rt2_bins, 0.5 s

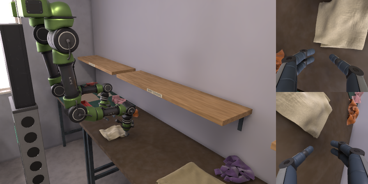R 502 -120 847, 45 51 -73, 61 42 67, 45, tips 0 -31 146, 12 30 146, -12 30 146. L 468 107 863, 30 -20 -93, -95 1 -31, 38, tips 0 28 145, 12 -27 147, -12 -27 146. Base. Camera -201 -1285 1607, 52 79 -33, 83 -55 0

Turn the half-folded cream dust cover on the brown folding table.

0 123 140 124 118 168 87 165 128 128 128 128 128 128 128 128 128 139 115 119 123 141 125 178 128 128 128 128 128 128 128 128 128 128 128 128
